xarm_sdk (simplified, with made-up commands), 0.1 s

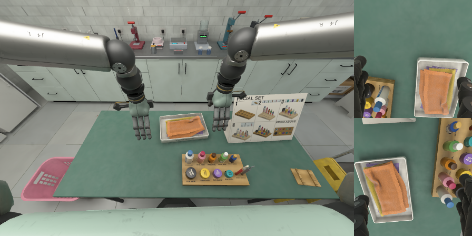R 496 -188 268, 0 0 -100, -100 -7 0, 126, tips 0 -76 145, 23 74 147, 0 74 147, -23 74 147. L 472 137 250, -1 -1 -100, 100 6 -1, 126, tips 0 76 145, 23 -75 147, 0 -74 147, -23 -74 146. Base. Camera 133 -2 686, 64 -2 -77, -2 -100 0
right.set_servo_cartesian([496.0, -187.5, 268.1, 179.8, 0.2, -86.0])
right.set_gripper_position(850)
right.move_thumb(0.0, -75.8, 145.2)
right.move_index(23.0, 73.9, 146.6)
right.move_middle(0.0, 74.0, 146.5)
right.move_ring(-23.0, 74.2, 146.6)
left.set_servo_cartesian([471.7, 136.7, 249.7, -179.6, 0.4, 93.3])
left.set_gripper_position(850)
left.move_thumb(0.0, 75.9, 145.1)
left.move_index(23.0, -74.6, 146.6)
left.move_middle(0.0, -74.0, 146.7)
left.move_ring(-23.0, -74.0, 146.5)
base.move(0.0, 0.0, 0.0)

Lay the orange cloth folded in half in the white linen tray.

right.set_servo_cartesian([474.7, -200.2, 277.9, 179.5, 0.2, -85.9])
right.move_thumb(0.0, -75.6, 145.3)
right.move_index(23.0, 74.1, 146.7)
right.move_middle(0.0, 73.7, 146.4)
right.move_ring(-23.0, 74.1, 146.7)
left.set_servo_cartesian([450.7, 157.1, 253.6, -179.3, 0.3, 93.2])
left.move_thumb(0.0, 75.7, 145.2)
left.move_index(23.0, -74.5, 146.7)
left.move_middle(0.0, -73.7, 146.8)
left.move_ring(-23.0, -73.5, 146.7)
base.move(0.0, -0.1, 0.0)
